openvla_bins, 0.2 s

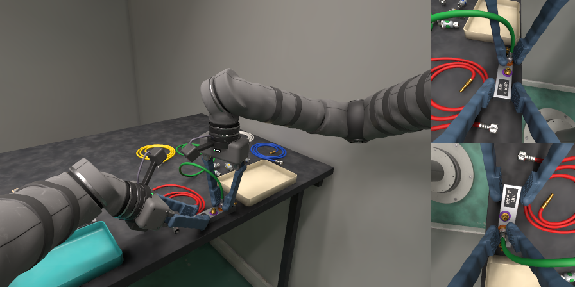R 16 134 605, -1 92 39, -82 -23 53, 12. L -42 161 574, 63 36 69, 61 32 -72, 27. Camera 396, 1 -92 -39

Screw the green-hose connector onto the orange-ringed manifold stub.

128 128 128 128 128 128 0 128 128 128 128 128 128 0
